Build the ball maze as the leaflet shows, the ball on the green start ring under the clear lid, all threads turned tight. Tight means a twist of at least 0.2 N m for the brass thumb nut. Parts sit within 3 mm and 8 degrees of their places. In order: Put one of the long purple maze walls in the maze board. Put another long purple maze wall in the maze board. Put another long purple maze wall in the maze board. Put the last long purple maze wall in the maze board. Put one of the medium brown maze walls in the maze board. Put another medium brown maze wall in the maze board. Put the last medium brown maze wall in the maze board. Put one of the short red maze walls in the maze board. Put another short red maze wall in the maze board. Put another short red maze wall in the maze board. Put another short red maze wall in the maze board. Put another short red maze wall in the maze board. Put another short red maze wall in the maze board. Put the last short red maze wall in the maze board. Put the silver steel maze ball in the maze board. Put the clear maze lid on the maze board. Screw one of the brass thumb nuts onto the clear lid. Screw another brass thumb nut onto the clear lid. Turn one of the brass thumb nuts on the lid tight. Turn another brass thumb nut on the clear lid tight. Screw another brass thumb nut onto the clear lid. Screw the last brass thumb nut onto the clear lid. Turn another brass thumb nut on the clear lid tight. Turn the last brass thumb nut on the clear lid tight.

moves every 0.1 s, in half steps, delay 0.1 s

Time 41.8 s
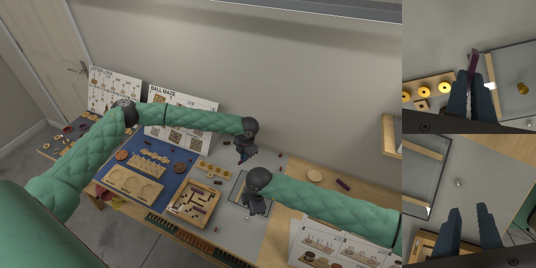C547 R541716347500600500511500401021e628622265 L538722411502600499562498421007e411649419

L382500434496476500500e401508509
L382504434496476500500e406514504
R498498500 L384508434496476500500e406516500
L382510434496476500500e404516495
L384510436496476498500e402516491
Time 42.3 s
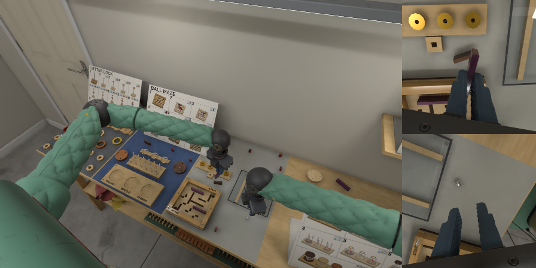C547 R541716347500600500511500401021e628622265 L505724392504600497578495438007e383650420

L384514436496476498500e401516487
L386518436496476500500
L400528443496480500500
L419538454498484500500
L450542471498490500500
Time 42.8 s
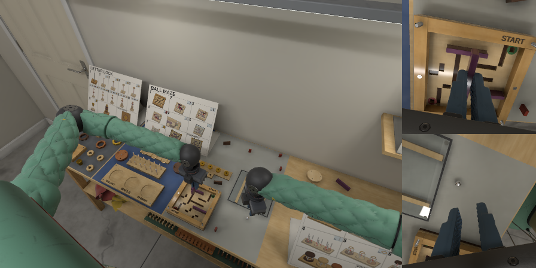C547 R541716347500600500511500401021e628622265 L480731379506600496588493453007e359654416

L479534489
L496520496
L500506498
hold
hold
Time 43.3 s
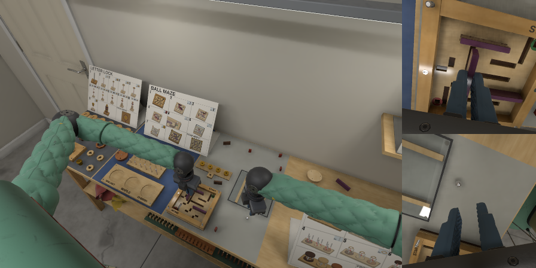C547 R541716348500600500512500401021e628622265 L479735378506600495588493454007e357657414

hold
hold
hold
L500498498
hold
hold
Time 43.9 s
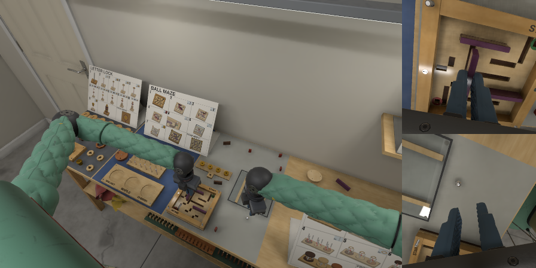C547 R541716347500600500511500401021e628622265 L479735378506600495588493454007e357657414

hold
L498510498
L498520496502500498500
L500524494
L500520494e510508501
L500516498
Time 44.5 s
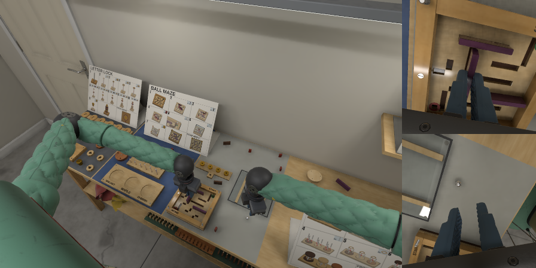C547 R541716347500600500511500401021e628622265 L479740377506600496588493454007e358660414

L498510500
L498506500
L498502502
L498502504
L498504506
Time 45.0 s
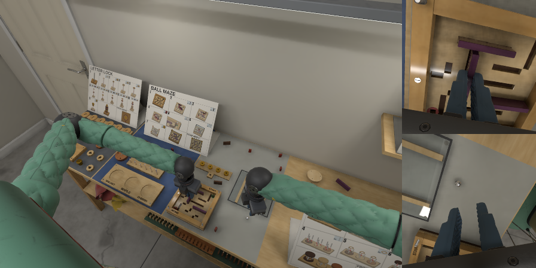C547 R541716347500600500511500401021e628622265 L479741378507600496588492454007e357660414

L496504504500498502500
L498504502502498504500
L498508500505498508500
L500506498509500511500
L500502498
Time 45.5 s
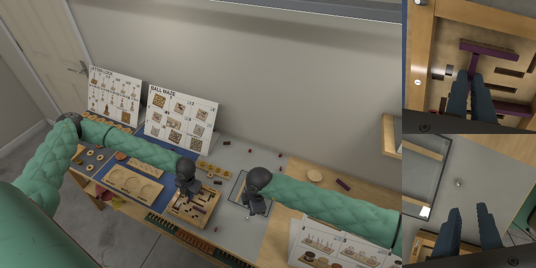C547 R541716348500600500511500401021e628622265 L479743378500600500589499454007e361660415

hold
L498500498
hold
L498500498502500498510
L498500498502500500507
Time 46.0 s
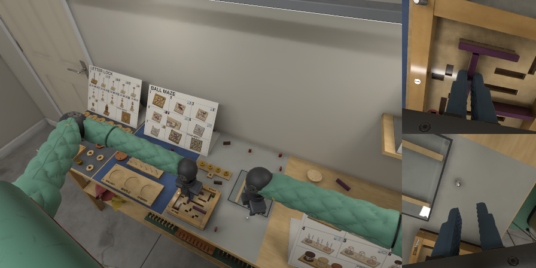C547 R541716347500600500511500401021e628622265 L479742378501600500589500454007e362660415

hold
hold
R500498500 L498496498
R514500505502506498500 L498480498
R531502514504514498500 L496460500
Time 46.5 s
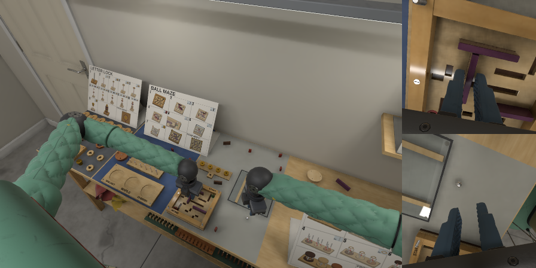C547 R542716348500600500510500401021e628622264 L479742378500600501589500454014e362660415

R564508530510526497500 L479434509500506500500
R591512544515536493500 L458422521500512500503e450450499
R607516551515542491500 L429432537498520500500e417442488
R612516556515546489500 L406452550498526500504
R616516558515546489500e500512496 L392464557500530500500
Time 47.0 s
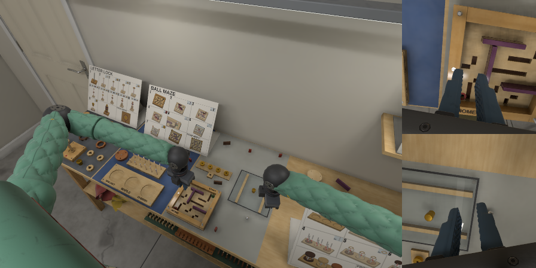C547 R569721361509599511475513404021e630625256 L464725386501600500580499440018e345648412

R618516558513546487500e500506506 L390468561500530500500
R617514554513546485500 L392468559500530502500
R621516552511546485500 L392468559500530502504
R621516550509542485500 L404472552500528502500
R623514548509538485500e490508535 L417474544500524500500e429478453
